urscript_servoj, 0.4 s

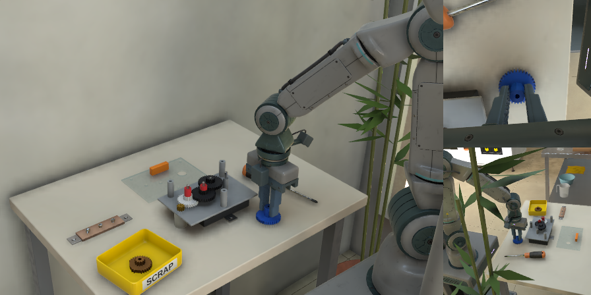R joints -50 0 -23 135 1 44 114, 337 140 880, -1 0 -100, -100 -4 1, 20. Torso joints 398. Camera -422 875 1617, 68 -54 -49, -61 -79 2
servoj([-0.8659, 0.0069, -0.4037, 2.3638, 0.0134, 0.7745, 1.9862])
rq_move(209)
set_torso([0.398])

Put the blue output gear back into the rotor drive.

servoj([-0.8621, -0.1037, -0.3746, 2.2495, -0.0372, 0.9921, 2.0429])
rq_move(254)
